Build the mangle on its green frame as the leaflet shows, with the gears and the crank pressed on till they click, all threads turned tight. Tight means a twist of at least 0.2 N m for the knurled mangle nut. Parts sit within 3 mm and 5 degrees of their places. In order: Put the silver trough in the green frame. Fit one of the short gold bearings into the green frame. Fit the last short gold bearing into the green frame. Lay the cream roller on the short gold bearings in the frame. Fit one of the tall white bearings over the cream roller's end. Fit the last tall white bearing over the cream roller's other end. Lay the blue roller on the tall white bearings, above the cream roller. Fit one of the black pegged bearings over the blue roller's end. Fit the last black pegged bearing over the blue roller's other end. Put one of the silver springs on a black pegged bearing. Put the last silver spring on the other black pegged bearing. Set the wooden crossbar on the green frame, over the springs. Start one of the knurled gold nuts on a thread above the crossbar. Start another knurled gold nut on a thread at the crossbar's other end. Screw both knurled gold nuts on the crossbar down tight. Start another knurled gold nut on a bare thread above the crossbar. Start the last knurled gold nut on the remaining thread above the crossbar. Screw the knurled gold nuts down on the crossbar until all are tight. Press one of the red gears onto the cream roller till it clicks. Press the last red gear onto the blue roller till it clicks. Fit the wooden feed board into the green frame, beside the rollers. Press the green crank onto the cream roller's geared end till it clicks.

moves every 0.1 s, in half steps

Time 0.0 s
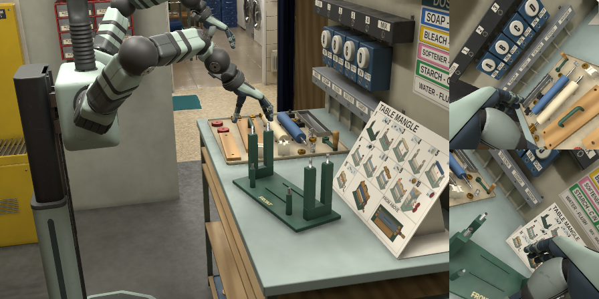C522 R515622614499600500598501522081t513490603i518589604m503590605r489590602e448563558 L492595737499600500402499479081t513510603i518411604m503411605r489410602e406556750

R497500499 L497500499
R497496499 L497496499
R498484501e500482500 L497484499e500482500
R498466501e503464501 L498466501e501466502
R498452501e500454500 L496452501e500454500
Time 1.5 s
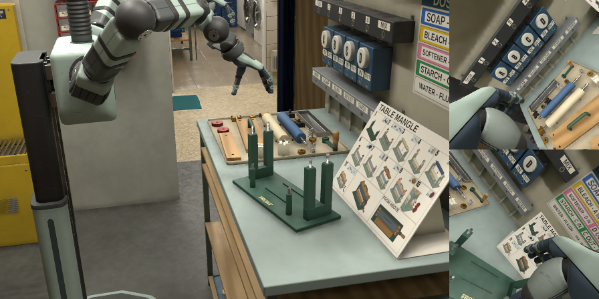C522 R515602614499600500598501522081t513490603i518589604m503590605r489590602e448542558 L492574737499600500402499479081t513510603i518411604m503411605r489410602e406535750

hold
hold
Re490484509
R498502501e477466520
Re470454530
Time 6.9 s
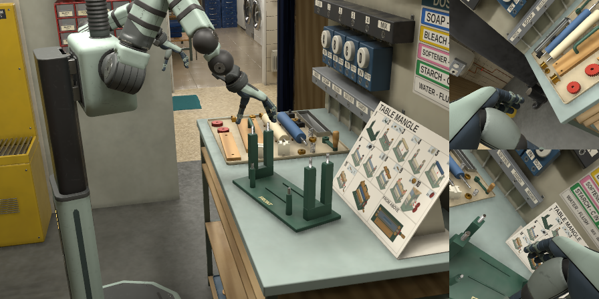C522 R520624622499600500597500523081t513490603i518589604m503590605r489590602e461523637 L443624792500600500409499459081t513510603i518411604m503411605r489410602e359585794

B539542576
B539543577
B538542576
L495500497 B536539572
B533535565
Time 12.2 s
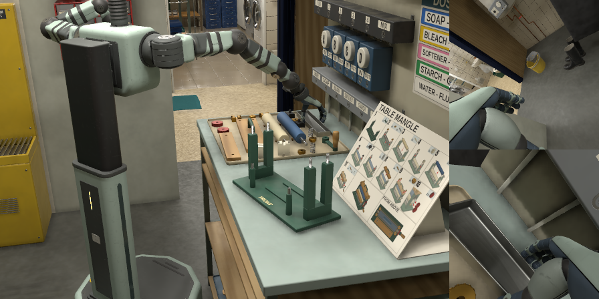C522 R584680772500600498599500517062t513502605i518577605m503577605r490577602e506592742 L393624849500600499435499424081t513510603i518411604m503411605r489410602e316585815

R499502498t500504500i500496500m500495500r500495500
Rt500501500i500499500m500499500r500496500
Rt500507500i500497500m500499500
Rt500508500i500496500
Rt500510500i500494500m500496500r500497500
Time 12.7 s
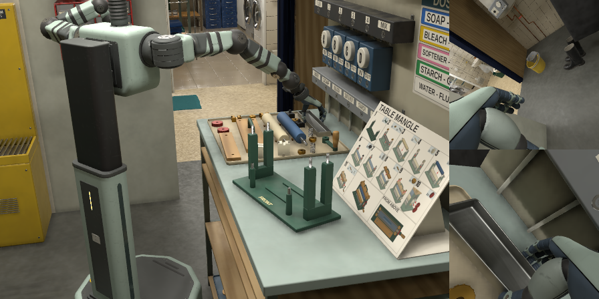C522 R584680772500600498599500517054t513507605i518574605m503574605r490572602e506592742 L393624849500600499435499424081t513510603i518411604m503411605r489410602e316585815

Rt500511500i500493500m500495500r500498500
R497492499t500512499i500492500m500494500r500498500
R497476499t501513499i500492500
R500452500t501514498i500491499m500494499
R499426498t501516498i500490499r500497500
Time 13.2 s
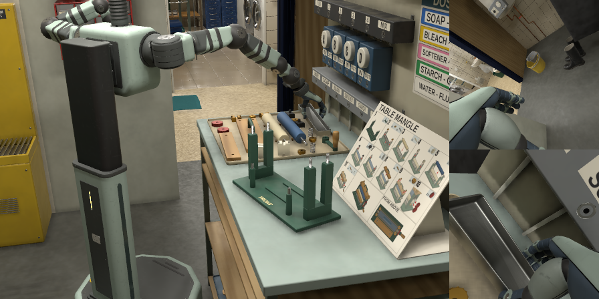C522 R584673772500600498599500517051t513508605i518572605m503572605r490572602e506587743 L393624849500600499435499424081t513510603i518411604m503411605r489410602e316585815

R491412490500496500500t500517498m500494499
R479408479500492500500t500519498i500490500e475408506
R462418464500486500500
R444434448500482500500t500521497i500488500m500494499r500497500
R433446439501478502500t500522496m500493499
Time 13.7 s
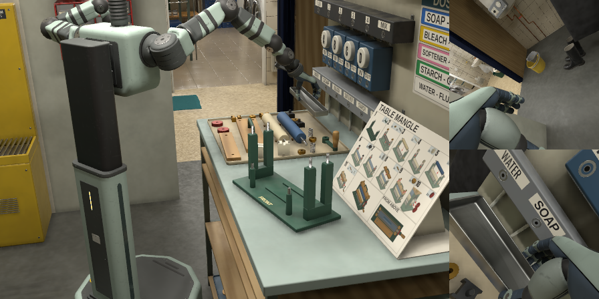C522 R575652764501600499596500528051t513508605i518572605m503572605r489572602e499562743 L393624850500600499435499424081t513510603i518411604m503411605r489410602e316585815

R430452438501476502500
R432452435500476500500
R432454435500476500500
R430454436500476500500
R432452435499476503500
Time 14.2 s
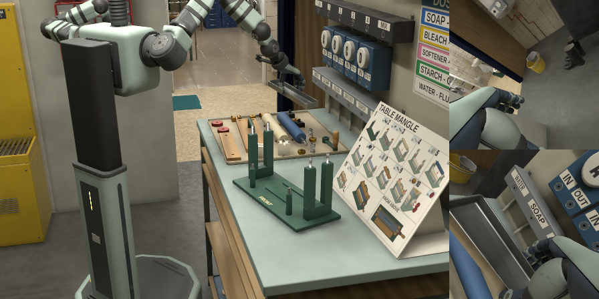C522 R556639747501600499587499548051t513509604i518572606m503572605r489572602e490542735 L393624849500600499435499424081t513510603i518411604m503411605r489410602e316585815

R432452435499476503500
R432454435501476502500
R432454437500476500500
R435456439498476501500e468454445
R444462446498478501500e471464453
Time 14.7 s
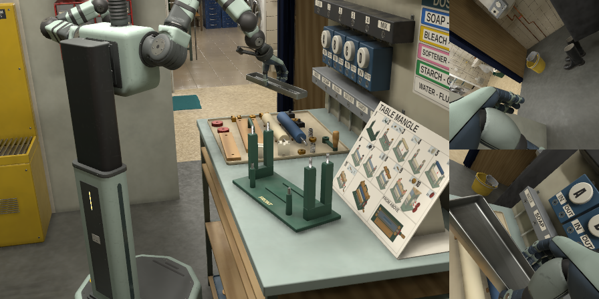C522 R539627731501600499575500566051t513509604i518572606m503572605r489572602e481527721 L393624849500600499435499424081t513510603i518411604m503411605r489410602e316585815

R458472461501484502500
R473484475501490502500
hold
hold
Rt499521497i499487499
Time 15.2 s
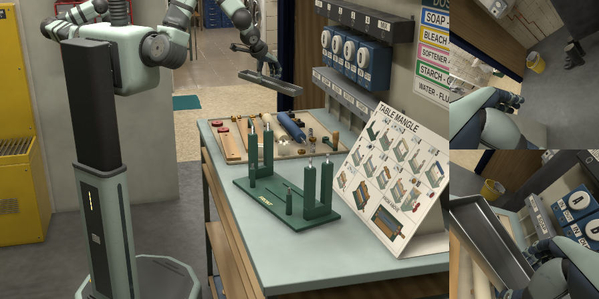C522 R534624727500600500571500571051t513509604i518572606m503572605r489572602e478523715 L393624849500600499435499424081t513510603i518411604m503411605r489410602e316585815

R499500498
B499500497
B498501486
B496503472
B494504457
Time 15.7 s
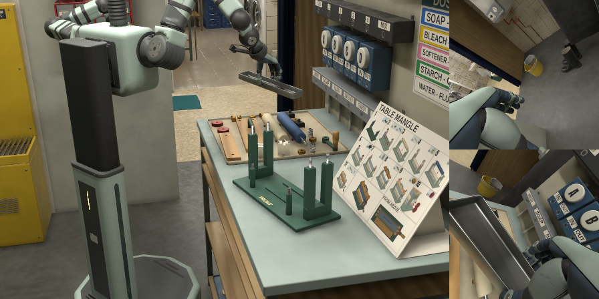C522 R533624719500600500575500567051t513508604i517572606m503572605r489572602e477523711 L399624849500600499431499428081t513510603i518411604m503411605r489410602e320585818

B492505445
B491506436
B490507430
B489507427
B490507427
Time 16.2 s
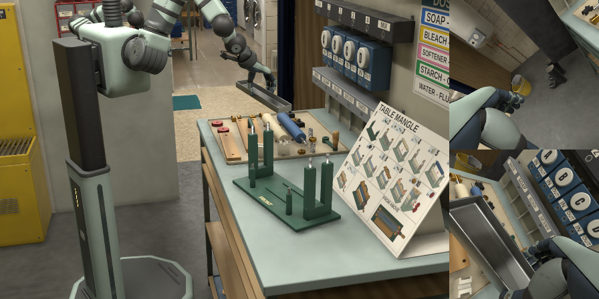C522 R524624684500600500589500546051t513508604i517572606m503572605r489572602e468523691 L427624843500600499415499447081t513510603i518411604m503411605r489410602e340585832

B490506431
B491505439
B493505449
B495504461
B496502476
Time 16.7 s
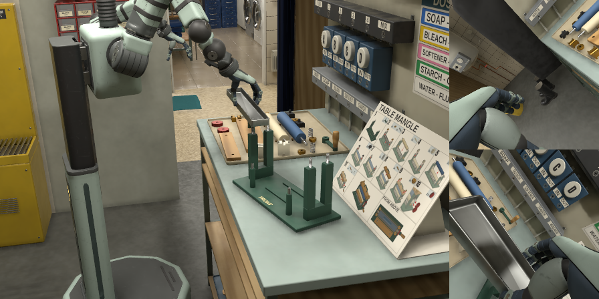C522 R511624659500600500596500528051t513508604i517572606m503572605r489572602e456523676 L446624834500600500407499464081t513510603i518411604m503411605r489410602e362585840

B498500491
hold
hold
hold
hold
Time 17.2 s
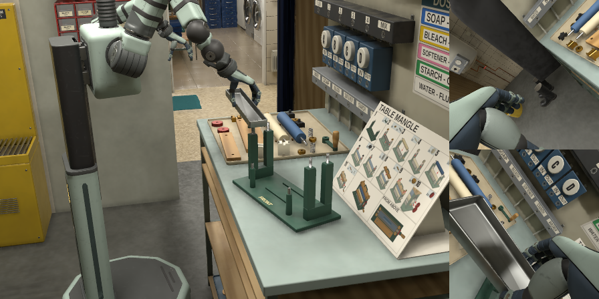C522 R511624658500600500596500527051t513508604i517572606m503572605r489572602e455523675 L447624834500600500406499465081t513510603i518411604m503411605r489410602e363585841

hold
R508502479500498500500
R522504457497494499500
R537506436495492497500
R545506421495490497500
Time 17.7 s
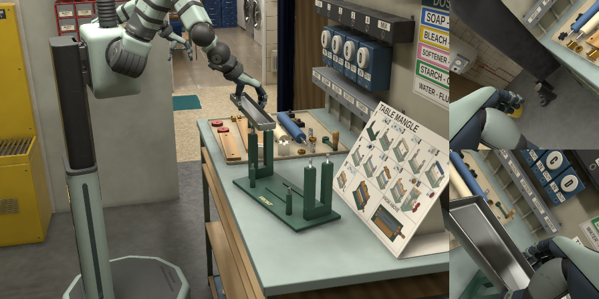C522 R517624648501600497595500532051t513508604i517572606m503572605r489572602e459525668 L447624834500600499406499465081t513510603i518411604m503411605r489410602e363585841

R551508413495488497500
R552508411495488497500
R550508411495488497500
R551506413495488497500
R549506416495490497500
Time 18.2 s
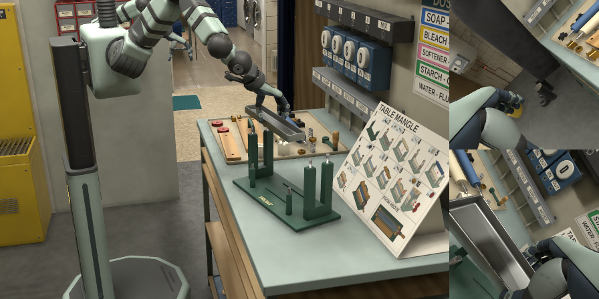C522 R531626625503600494591500542051t512508604i517572606m503572605r489572602e467535649 L447624833500600499406499465081t513510603i518411604m503411605r489410602e363585841

R545504421496490495500
R535504437497492497500
R524502455497494497500
R512500477
hold
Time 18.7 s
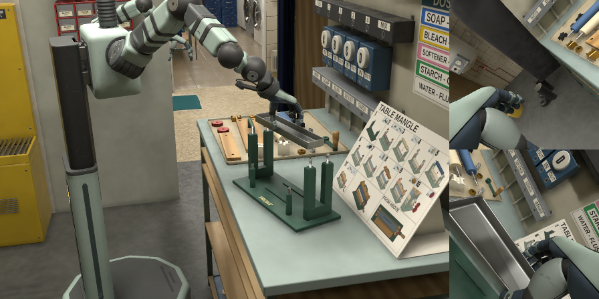C522 R538627612505600492588499547051t512508604i517572606m503572605r489572602e470545636 L447624833500600500406499465081t513510603i518411604m503411605r489410602e363585841

hold
hold
R497520499
R498544501497500499500
R498566501
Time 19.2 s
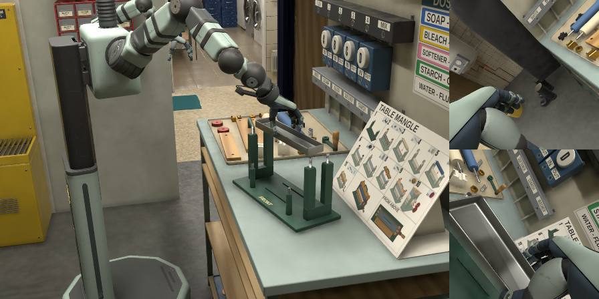C522 R538633612506599491588499547051t512508604i517572606m503572605r489572602e472547636 L447624833500600500406499465081t513510603i518411604m503411605r489410602e363585841

R500574500
R497580499
R497582499
R497582499
R497580499
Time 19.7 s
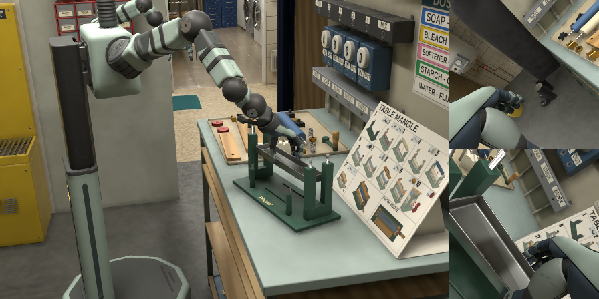C522 R538655612505599491588500547051t512508604i517572606m503572605r489572602e478559632 L447624833500600500406499465081t513510603i518411604m503411605r489410602e363585841

R497580499
R497576499
R497562499
R496546501
R496524501
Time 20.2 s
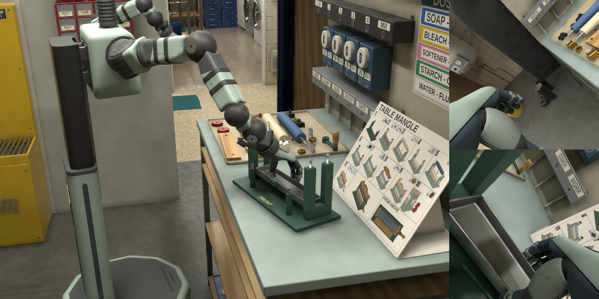C522 R538672612505599491588500547051t512508604i517572606m503572605r489572602e481573629 L447624833500600500406499465081t513510603i518411604m503411605r489410602e363585841

hold
Rt499522497i500488499
hold
hold
hold
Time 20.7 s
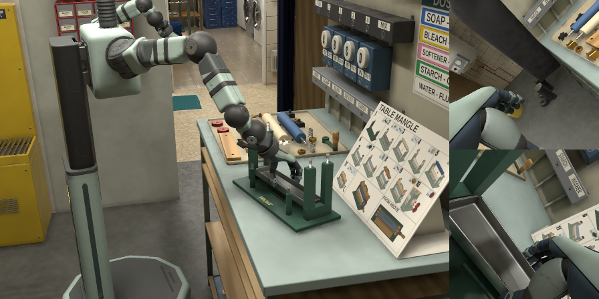C522 R538672612506599491588499547051t512508604i517571605m503572605r489572602e481574628 L447624833500600500406499465081t513510603i518411604m503411605r489410602e363585841

R500508500502500499500
R500514500504500499500
R499518498
R499518498
R498516501
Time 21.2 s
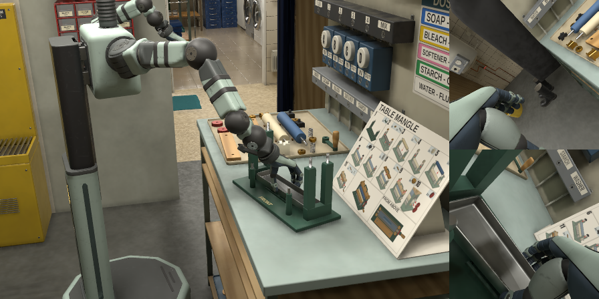C522 R539676612506600493588498547051t511508605i517571605m503572605r489572602e480578627 L447624833500600500406499465081t513510603i518411604m503411605r489410602e363585841

R498514501
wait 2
R497504499
Rt501522497
Rt501517498i500491499m500495499
Rt500506500i500497500m500498500r500499500
Rt500499500i500501500m500501500r500501500
hold
Rt500499500i500501500m500501500r500501500
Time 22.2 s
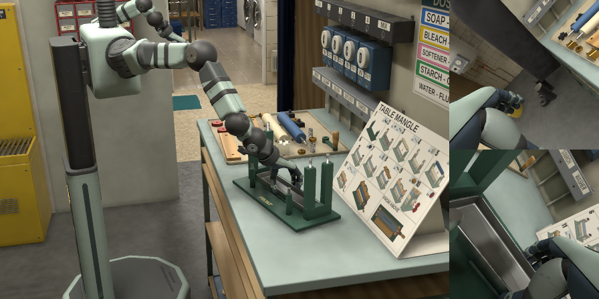C522 R539677612506600492588498547054t512506604i517573605m503573605r489573602e481579627 L447624833500600500406499465081t513510603i518411604m503411605r489410602e363585841

Ri500501500m500501500r500501500
Rt500497500i500503500m500503500r500503500
Rt500493500i500507500m500506500r500507500
R498502501i500507500m500506500r500507500
Rt501495500i500504500r500504500
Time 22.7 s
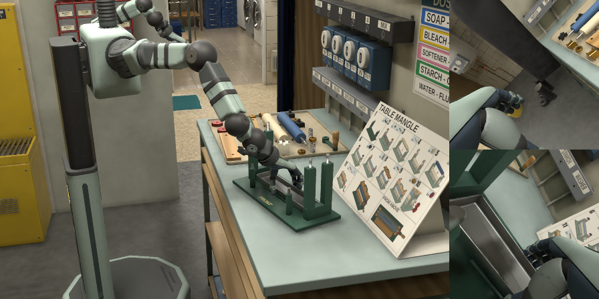C522 R539678612506600492588498547066t512501605i517579605m503579606r489579603e481579627 L447624833500600500406499465081t513510603i518411604m503411605r489410602e363585841

R498498501t501498500i501500500m500501500 L498502501500498500500
R498478501i500499500 L498502507500492500500
R498456501 L496502514500484500500
R498434501 L493500519500476500500
R498420501 L492500521500470500500
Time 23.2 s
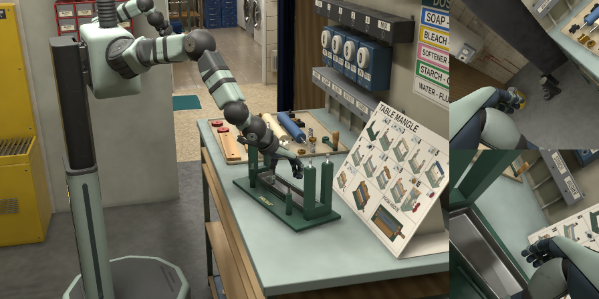C522 R539667612506600492588498547069t512498605i517580605m503580606r489581602e480572628 L446624837499600499412499452081t513510603i518411604m503411605r489410602e364583841

R497408499 L492500521500466500500e508470500
R498400501 L489502518502468499500e505464496
R495396504500498500500 L490500514502474499500e503468497
R490398514 L492500509500482500500e505472496
R478414536501494502500 L495502504500490500500
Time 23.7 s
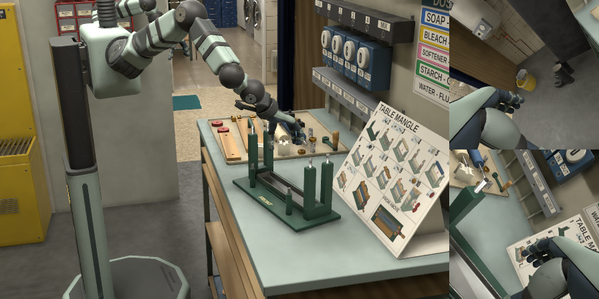C522 R537640614507599492588498548069t513498605i517580605m503580606r489581602e475552634 L445623840499600500426499433081t513510603i518411604m503411605r489410602e366575840

R464432559501490502500
R455454577503488501500
R449472587503488501500
R449480591503486503500
R447482592503486503500
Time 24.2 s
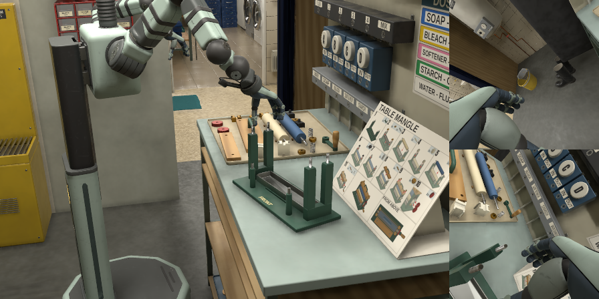C522 R525630636506600495581498558069t513498605i517580605m503580606r489581602e469536649 L445624841499600500426500432081t513510603i518411604m503411605r489410602e366574840

R447484592503486503500
R446482590501486502500
R448482587501486502500
R452484582503486503500
R462488566503490503500
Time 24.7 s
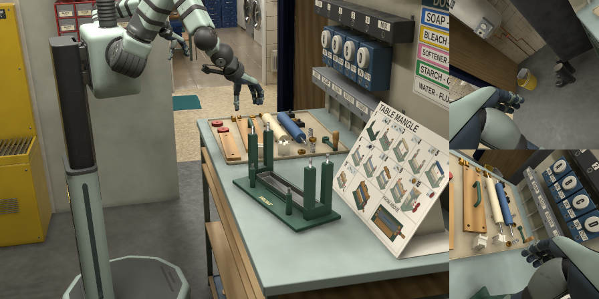C522 R512625660504600497574499568069t513498605i517580605m503580606r489581602e462527665 L444624841499600500426500432081t513510603i518411604m503411605r489410602e366574840

R472492544501492502500
R484498522
R494500506
hold
hold
hold
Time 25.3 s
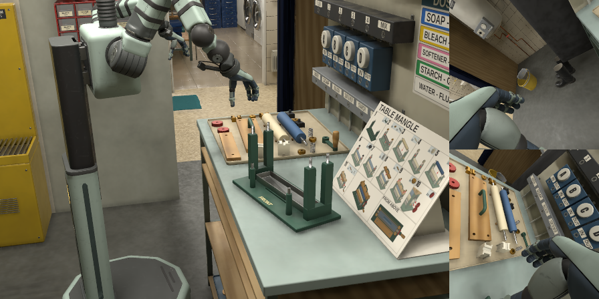C522 R509624664504600497572499569069t513498605i517580605m503580606r489581602e459525669 L445624841500600500426500432081t513510603i518411604m503411605r489410602e366574840

hold
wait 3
B501499496
B504496484
B507492467
B511488452
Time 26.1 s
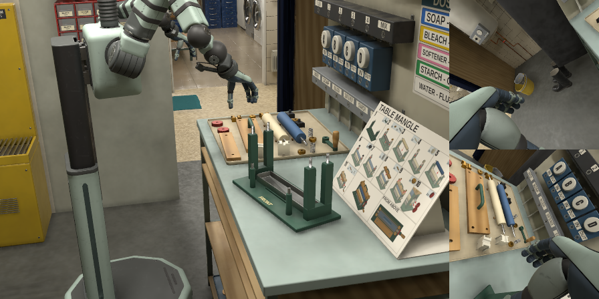C522 R508624655504600496576499564069t513498605i517580605m503580606r489581602e459525665 L455624836500600500422500437081t513510603i518411604m503411605r489410602e374574840

B513486440
B515484433
B515483432
B514484436
B512486444
